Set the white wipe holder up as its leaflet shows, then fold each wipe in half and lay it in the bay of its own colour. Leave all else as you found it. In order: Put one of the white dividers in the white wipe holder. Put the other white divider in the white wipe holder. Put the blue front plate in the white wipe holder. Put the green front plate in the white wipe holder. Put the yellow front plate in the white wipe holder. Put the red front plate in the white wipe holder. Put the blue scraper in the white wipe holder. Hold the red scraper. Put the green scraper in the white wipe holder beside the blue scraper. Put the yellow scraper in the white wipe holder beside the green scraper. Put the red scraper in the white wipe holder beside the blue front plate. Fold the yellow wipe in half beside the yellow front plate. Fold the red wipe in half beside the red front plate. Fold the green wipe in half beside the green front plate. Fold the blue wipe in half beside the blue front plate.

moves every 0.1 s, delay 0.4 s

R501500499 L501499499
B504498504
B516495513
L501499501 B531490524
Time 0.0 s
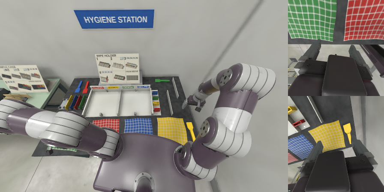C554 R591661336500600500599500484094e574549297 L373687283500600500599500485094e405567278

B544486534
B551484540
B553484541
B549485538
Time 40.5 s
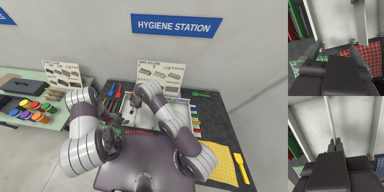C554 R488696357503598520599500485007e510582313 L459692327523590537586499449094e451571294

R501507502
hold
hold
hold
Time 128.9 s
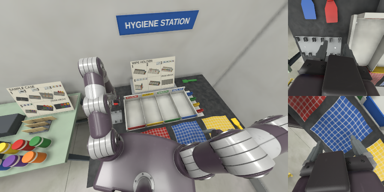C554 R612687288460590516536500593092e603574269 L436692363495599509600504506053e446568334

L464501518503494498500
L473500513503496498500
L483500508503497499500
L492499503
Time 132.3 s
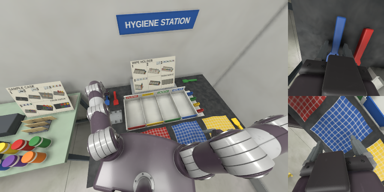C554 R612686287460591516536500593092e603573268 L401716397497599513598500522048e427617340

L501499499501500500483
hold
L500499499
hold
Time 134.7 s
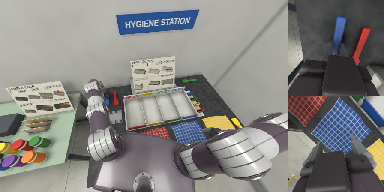C554 R608684290463591517543500590092e599570269 L401712396497599514598500522023e427611340

R479487515498513499500 L513464474507492502500
R480488513498511499500e485484507 L512469478508493502500e505474492
R482489512498510499500e489484508 L509474481508494503500
R482490513498511499500e487485507 L509478482509496504500e506483493
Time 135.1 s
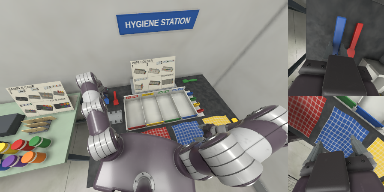C554 R600680296469593519556502583092e590563271 L403702391494598520596500528023e429590338

R481488514498512498500e481487504 L510481484512498505500
R479488514498512498500 L511485483514499505500
R478487514498512498500 L510485484515500505500
R478487514498512499500 L509487485515501506500
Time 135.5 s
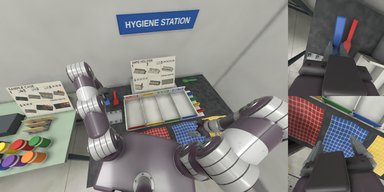C554 R590674303476595520571503570092e582556274 L409687382486594532592501539023e432572332

R478487515498512499500 L509487486515501506500
R479487515498512498500 L509487486515500506500
R479487515498513498500 L509486485516500506500
R478487515498513499500 L511487486515502506500
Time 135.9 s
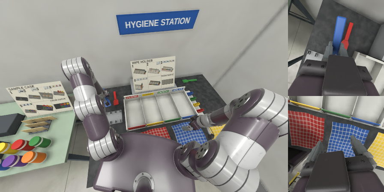C554 R583670308482596521581503558092e573551275 L412680376479586546591501541023e435565328

R478487514498512499500 L515488487514503505500
R479487514498512499500 L521491489513506503500
R481487515498512499500 L529495492511510501500e507516494
R482488515498512500500e493493509 L535498494509513500500e509517493
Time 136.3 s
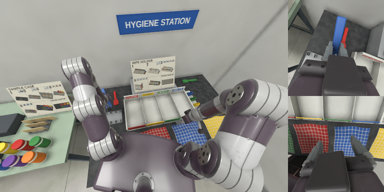C554 R572665316490598520592501540092e566545278 L417674369471570566592500540023e436565328

R484489513498513501500 L539499493508514499500
R485488512498513500495 L540499494508515498500
R486489512498513500500 L541500495508515498500
R486490512498513501496 L540500495508515498500
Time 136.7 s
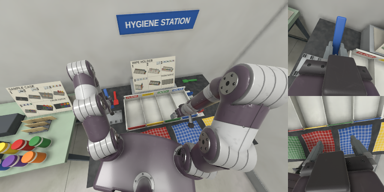C554 R564659321496598517597500522092e561539285 L426670365474555579595498532023e437570329

R487490512498513501500 L541500495508516498500
R487490511498513501497 L541499494508516498500
R487490510498512501500 L541499493508516498500
R487490510498512502496 L541499493508515498500
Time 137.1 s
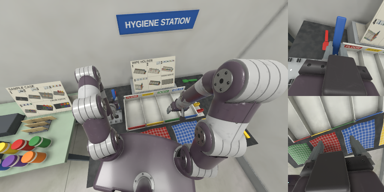C554 R557655327499599514600500504087e556537285 L442670363492546588599493512023e441577330

R487491511498513501500 L541500493508515498500
R487491511498513501497 L541500493508515498500
R487490511498512501500 L541500493508516499500
R487490511498512501497 L541500492508516499500
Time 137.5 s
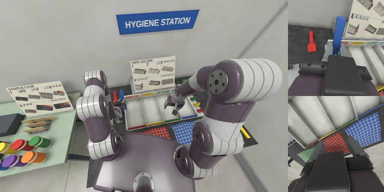C554 R551651332501599511599501485081e553537285 L459669361513536593599490490023e445585333

R487490510498513501500 L541499492508516498500
R487490510498513501496 L541500492508515498500
R487490511498513501500e497501504 L541500491508515499500e524511497
R487490511498512501497 L540500491507515499500e523508495
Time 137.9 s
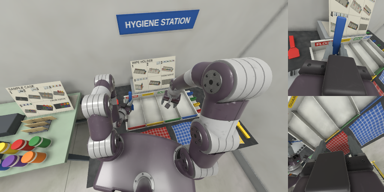C554 R546647337501600508594502467074e550538287 L476669359533525591594490468023e453593335

R487490510498512501500e497502504 L540500491507516499500e522506492
R487491510498512501497 L540500491508515499500e522507493
R489492509498511501500e497504505 L538500491508515499500e521507494
R491494507499508501500e496502507 L531500492506512499500e517506497
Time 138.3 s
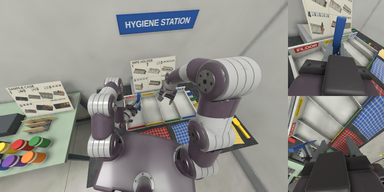C554 R540643342501600504586501449067e548539289 L493669356552513584585493448023e463599336

R494495504499506501500 L522500494504509500500
R496497502 L513501496502505500500
R499498500500501500500 L506501498
R500499499 L501499499501501500500
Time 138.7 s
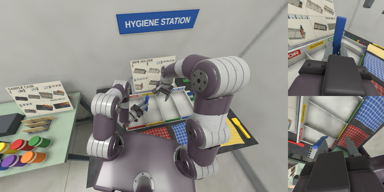C554 R535639347501600501576500435061e546540291 L509668353569503572572498431023e473601333

L500499499
hold
hold
hold
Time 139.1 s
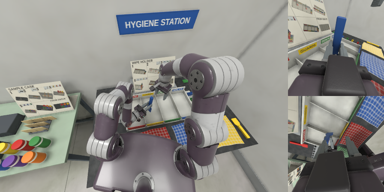C554 R533638348500600500573500431061e545541293 L515669351575500566566499425023e477603332

R494502500500501500497
R487506502500502500500
R480510504500503500496
R474512506501505500492
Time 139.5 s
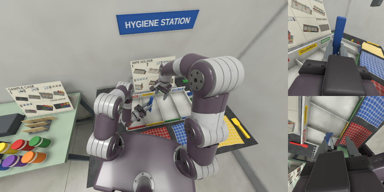C554 R533638348500600500573500431061e545541293 L515669351575500566566500425023e476603332

R473514506501505500500
R477515506501504501500
R486517503
R494518501500501501497
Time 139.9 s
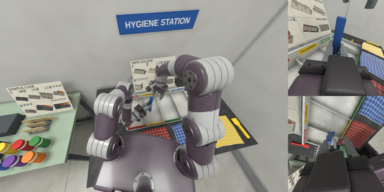C554 R526642350500600500570499428049e543543295 L515669351575500566566500425023e476603332

R499519499
R500518499
R500515499501500500500
R500510499
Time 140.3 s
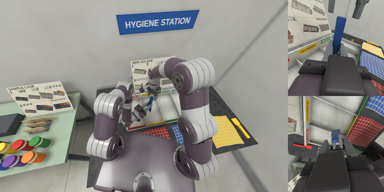C554 R518649352500600500566500425046e537548300 L515669351575500566566500425023e477603332

R501505498
hold
hold
R500499499
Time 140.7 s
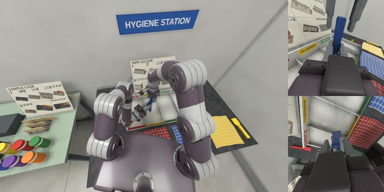C554 R518656352500600500566500425047e536551304 L515669351575500566566500425023e476603332

R500499499500500500487
R500500499
R500501500
R500501500500500500486
hold
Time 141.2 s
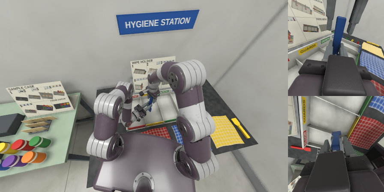C554 R518657352500600500566500425047e535552304 L515669351575500566566500425023e476603332

hold
hold
R500499498500500500490
hold
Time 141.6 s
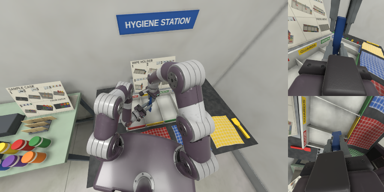C554 R518657352500600500566500425027e535552305 L515669351575500566566500425023e476603332

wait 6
R501499498
hold
hold
L500499499500500500533
hold
hold
hold
hold
hold
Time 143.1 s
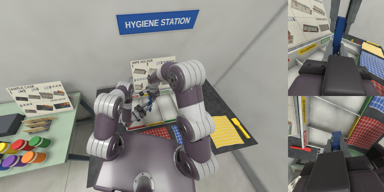C554 R518657352500600500566500425027e535552305 L515669351575500566566500425023e476603332

R502499501
R506499503
R510499507
R515499512
R518499515
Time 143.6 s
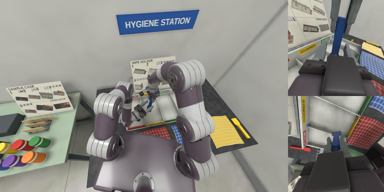C554 R518657352500600500566500425027e535552305 L515669351575500566566500425056e476603332

R519499515
R520499513501498500500 L497499500499499501500
R521499509502495499500 L491499502499497501500
R522499505502491499500 L480499505498493502500
